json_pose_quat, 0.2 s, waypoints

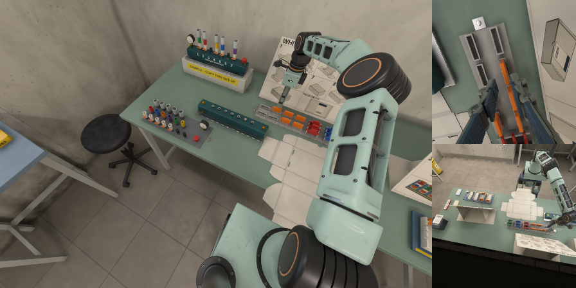R 670 177 91, -1 -1 -100, 100 0 -1, 24. Base. Camera -20 169 702, 45 25 -86, 48 -88 0
{"arm": {"position": [0.670, 0.177, 0.091], "rotation": [0.001, -0.708, -0.706, 0.009], "gripper": 0.024}, "base": [0.000, 0.000, 0.000]}

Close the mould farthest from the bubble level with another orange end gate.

{"arm": {"position": [0.672, 0.181, 0.076], "rotation": [-0.001, -0.709, -0.706, 0.005]}}
